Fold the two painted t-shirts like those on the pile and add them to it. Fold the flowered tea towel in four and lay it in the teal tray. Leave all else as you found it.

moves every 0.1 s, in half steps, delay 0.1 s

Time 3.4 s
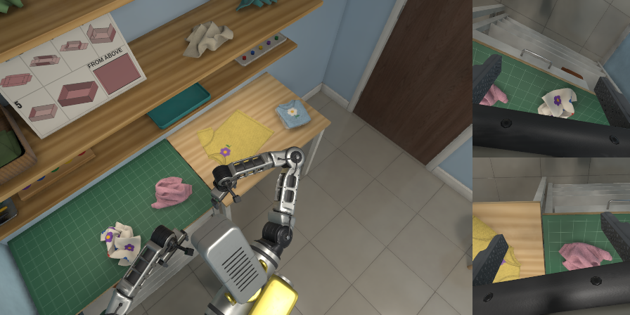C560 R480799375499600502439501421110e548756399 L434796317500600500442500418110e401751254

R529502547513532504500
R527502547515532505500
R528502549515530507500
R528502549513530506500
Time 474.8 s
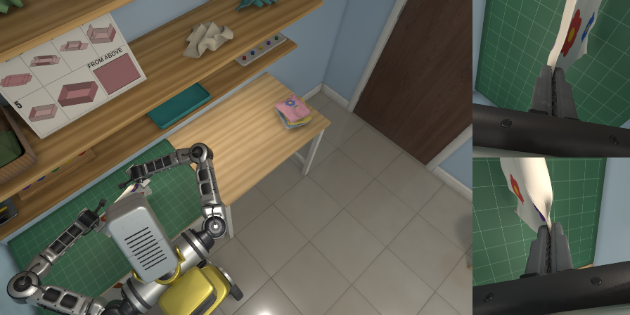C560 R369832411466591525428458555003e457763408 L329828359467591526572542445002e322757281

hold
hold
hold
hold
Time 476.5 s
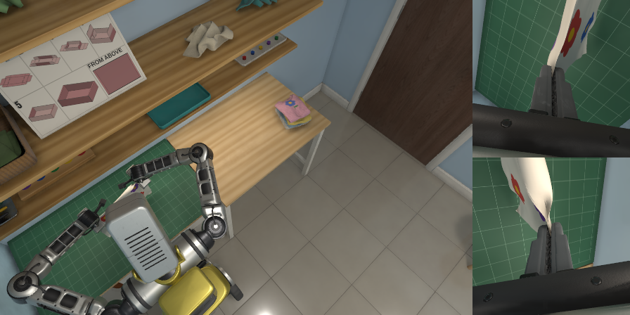C560 R369832411466591525428458555003e457763408 L329828359467591526572542445002e322757281

R502524498 L502526498
R502530498 L503530496
R505530495 L505528497
R512526490 L512526490
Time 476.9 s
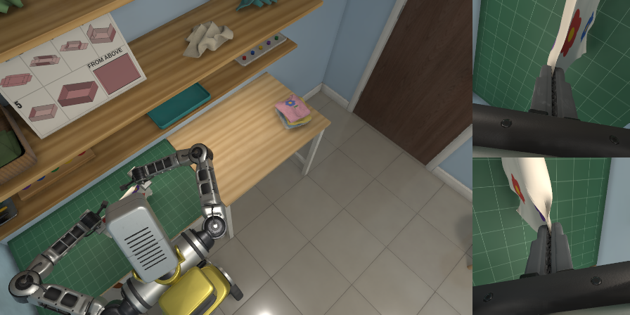C560 R370837411466591525428458555003e457764408 L330834359467591526572542445002e322759282

R518520487 L519520485
R523518483 L521518483
R523520481 L523520483
R528528480 L528528478
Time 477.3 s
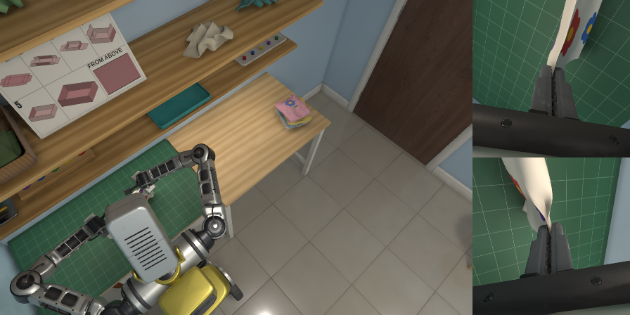C560 R373841408466590525428457555003e459766409 L333838356467591526572542445002e321761282

R532534475 L534534475
R537536474 L537538474
R537538474e513512504 L537540472e504512515
R535540473502500500500 L535540471502498502500e503512517
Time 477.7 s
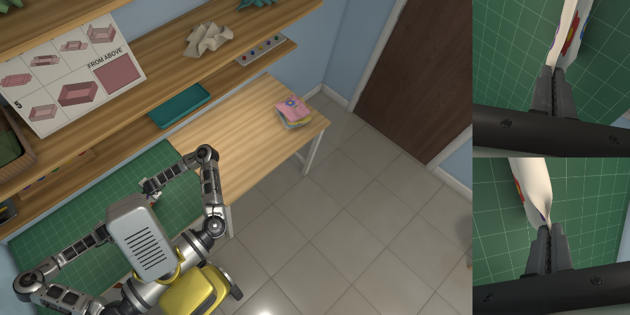C560 R380847403466590525428457555003e462769410 L340845351467591526572542445002e321765283

R532540475504500503500 L535540473e503524519
R532540475503500505500 L535542473501500504500
R532540475 L535542473503500505500
R532542475502500502500 L535542473503500505500
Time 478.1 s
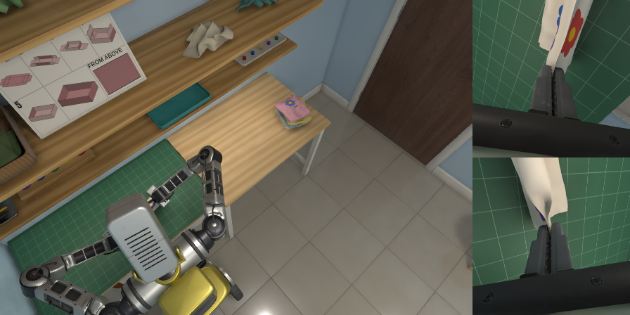C560 R387856398464589527429455554003e465774411 L348854345465590527571544446002e321769287

R532540475503500505500 L533544473
R530538479 L532540475504500503500
R528534480 L530536477503500505500
R526534480 L528536478503500505500
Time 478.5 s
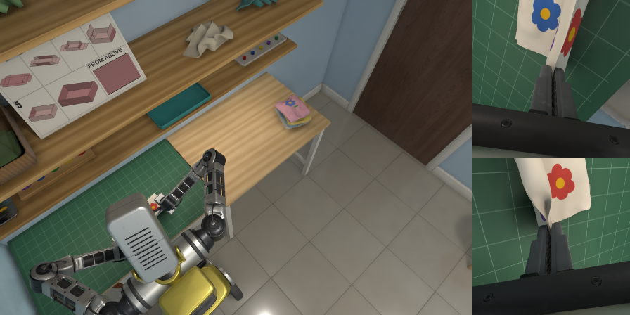C560 R395866392462588528430453554003e468781411 L356864338462588529570548447002e322778292

R526534480e516538499 L528538478
R526534480e517540497 L528538478502500502500
R525532482 L528536480503500505500
R521528485 L523530483
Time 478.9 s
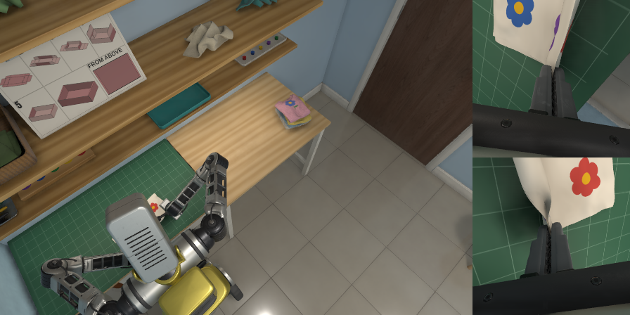C560 R401873387462588528430453554003e471788411 L362872334460586531569551448002e325787296

R516522488 L516524486502500502500
R512518490 L514522488502500502500
R512518490 L516524486502500502500
R512520490 L516524488502500502500
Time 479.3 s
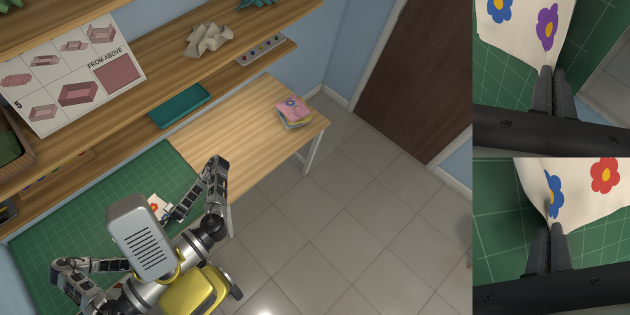C560 R404878385462588528430453554003e472792410 L366877331458585532567553449002e328794299

R511518492e511522496 L512520490501500504500
R507510495 L509512493502500502500e510512512
hold
hold
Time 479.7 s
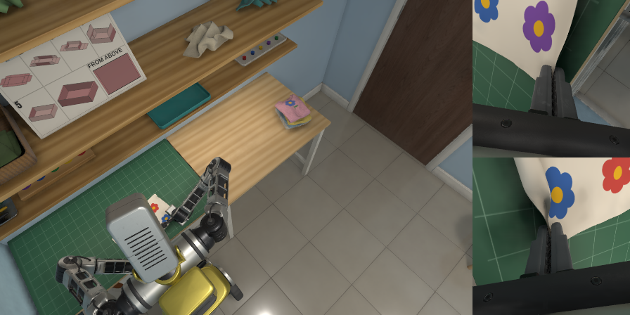C560 R406881383462588528430453554003e473796409 L369881329456584533567555449002e331799302

hold
hold
R502500498498500498510 L500500498498500498510
R505500497499500496519 L503498496498500498520
R505500495499500496500 L503498496496500497500
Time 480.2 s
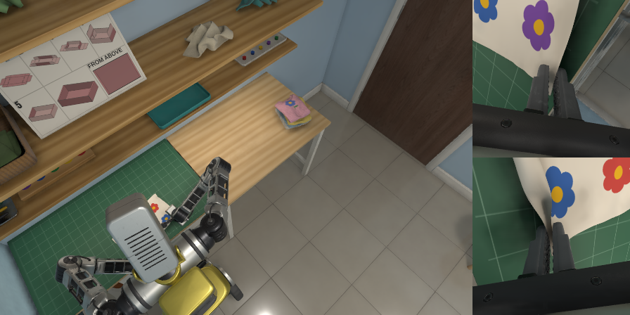C560 R406881383462588528430453554006e473796409 L369881329457584533567554449008e330798302

R507500495497500495500 L505498497497500495500
R511500492491500490500 L509500495492500489500
R516502488488500486500 L513502492487500482500
R518502487488500484500 L514504490485500479500
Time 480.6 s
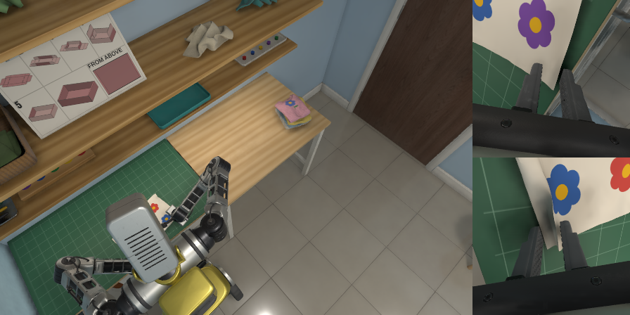C560 R408881382466590526428457555022e473795410 L370881328460586531569551448022e329797300

R518504487486500484500 L514504488485500479500
R518504487486500484500 L514502488483500479500
R516500486486500484505 L514498490483500479505
R510478491490500486500e489470504 L509478493488500484500
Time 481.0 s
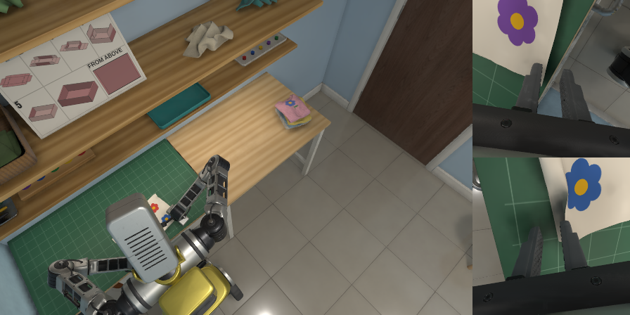C560 R412882379478596516424473559022e472792410 L373881325475595518576531442022e326794297

R502456498493500491511 L503458496490500486507
R502448500495498491500 L500448500492500489500e486448486
R502450500495500493500 L500450502491500490500
R500470500497500495500 L502468500
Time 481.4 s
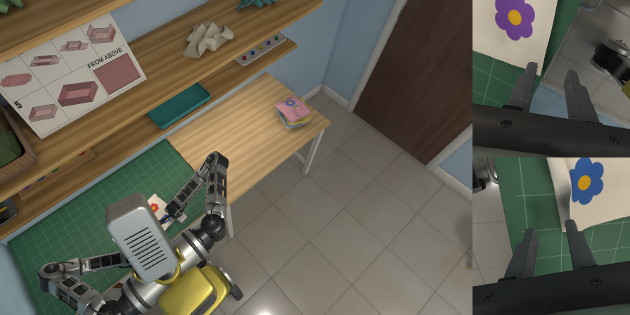C560 R413874378487599510421483559033e471785411 L374874325486598511578518440033e323786293

L500490498498500498500
R498500500 L500500500
hold
R500500500
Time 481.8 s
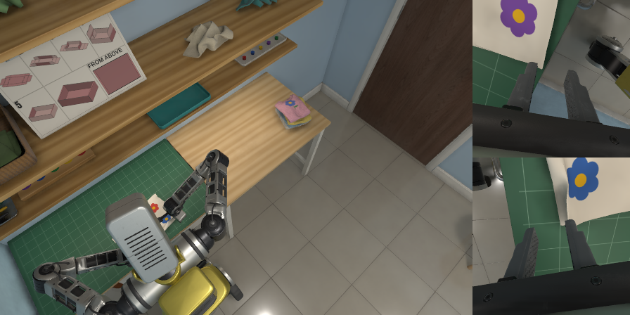C560 R413870378489599508421486560033e472783411 L374870325489599509579514440033e323782292

hold
R498498498500508502503 L490498509498508500503
R497492493499520506500 L476490524496520499500
R495490491499528508500 L468484535496526499500
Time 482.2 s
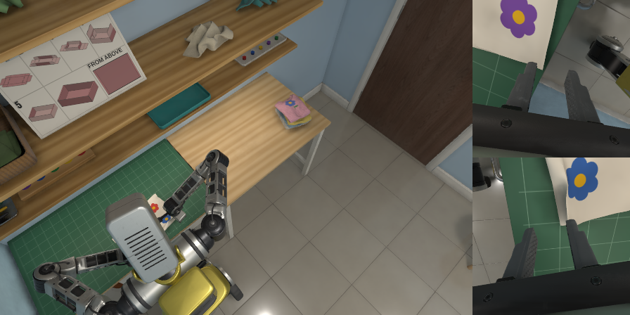C560 R413870378488599509422485561036e472783411 L374870325489599508577514438036e323782292

R494488489498530510500 L465482539496530497500
R494488489498530510503 L465482539496530497503
R496490489499530508500 L465482539496530499500
R494490489499530508503 L465482539496532499503
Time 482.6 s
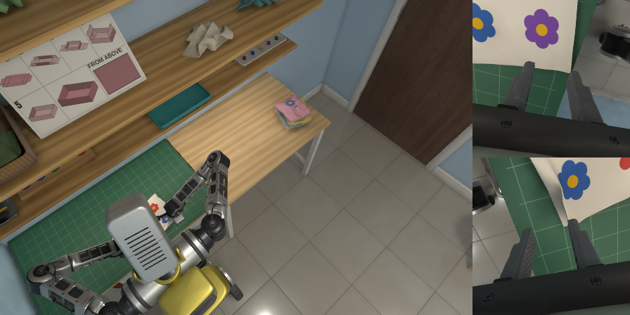C560 R412867375484598511439482577039e473785411 L366866333492599507562511423039e322776290

R494488489497530508500 L465482539496532499500e504476503
R494488489498528510500 L465484539496530499500
R496488489498528510500 L465482539496530499500
R496490489499530508504e490504500 L465482539494530499504
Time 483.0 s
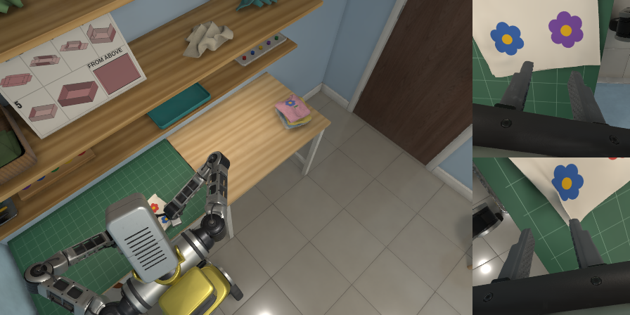C560 R411865373480597513459480589042e473787411 L359862342494600506543508410042e322771291

R494490489499530508500 L463484539494532499500
R490492488498528510500 L474490536496532499500
R482498487496528512500 L492498535498530500500
R474504484496526513500 L505506533498528498500
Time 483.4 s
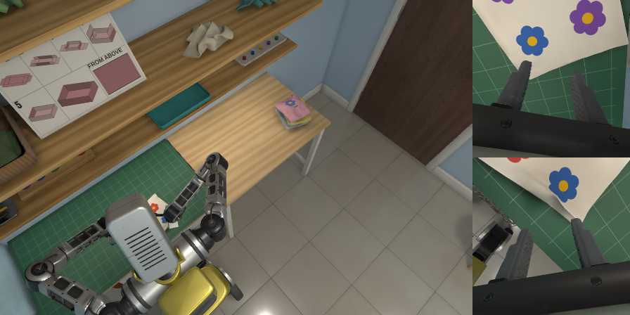C560 R409863371477596517481479596046e470789411 L352859350496600503521504402046e323771292

R472504483495526515500 L507508534498528498500
R472504485495526515500 L507508534498528498500
R472504485495526515500 L509506534498528498500
R474506486498526514500 L507508534498530498500
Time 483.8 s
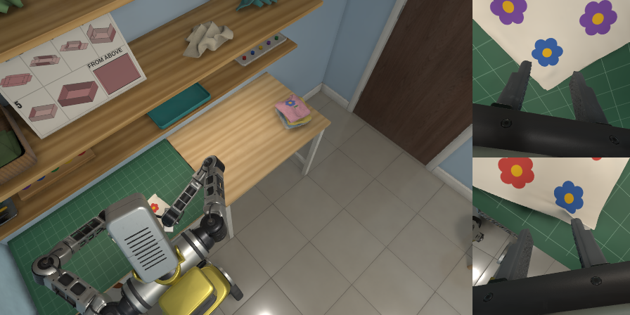C560 R404863367470594519503481598046e466794410 L353860358498600502500502400046e326774298

R472504483498526514500 L507506534500530498500
R472504483495526515500 L507508532500528498500
R474504486495526515500e476524488 L507508534498528500500
R474504486495526515503 L507506534498528500503
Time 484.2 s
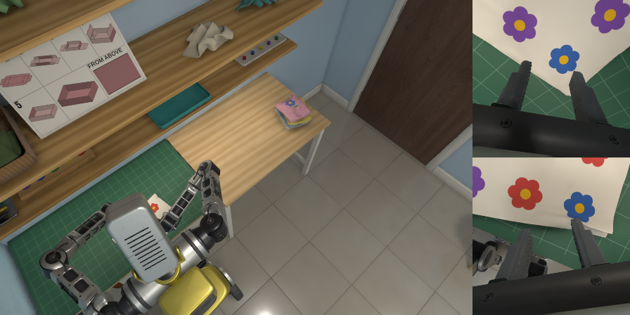C560 R398864364465591522522485596046e460801407 L354862364500600501480501402046e329777303

R474504486495524515500 L507506534498528498500
R474504484495524515500 L507508534498528498500
R474504486498526514500 L507508534498528498500
R474504486498526514500 L507506534500528498500
